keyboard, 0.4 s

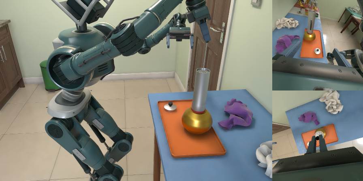R 261 242 867, 38 92 -1, -3 0 -100, 12. L 223 371 1180, -9 45 -89, -100 -1 9, 110. Base. Camera 672, -1 47 88, 100 2 0

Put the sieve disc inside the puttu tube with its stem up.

R> f67 x11
